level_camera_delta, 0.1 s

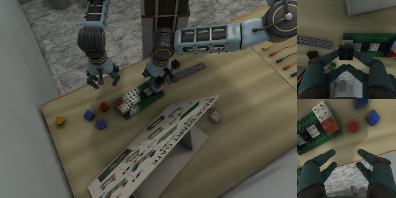R -163 710 466, 0 100 0, -98 0 -18, 50, tips 18 -33 131, 19 33 131, -19 33 131, -19 -33 131. L 32 706 481, -7 99 14, -81 3 -59, 25, tips 18 19 130, 19 -22 131, -19 -5 125, -19 5 125. Base. Camera 792, 0 88 48, 100 0 0

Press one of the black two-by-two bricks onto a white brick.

R500500500500500500499i500500500m500499500r500500500 L497512499499500501485t500474488i500540477m500520486r500480486 B500500500
